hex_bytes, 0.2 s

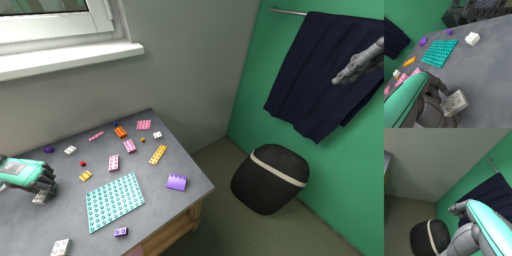R 317 138 234, 0 100 0, -7 0 100, 96, tips 15 -12 123, 21 106 124, 4 106 125, -13 107 122, -28 104 102. L -475 494 199, 0 100 -1, -100 0 1, 27, tips 14 -18 124, 15 -76 125, 6 -44 75, -10 -40 67, -21 -39 60. Base. Head -4 32. Camera 515, 1 70 71, 100 -2 0

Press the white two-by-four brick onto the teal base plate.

800800800800800800000800800800800800800800800800800800800800800800800800800800800800B8A812800800800800800800800800800800800800800800800800800800800
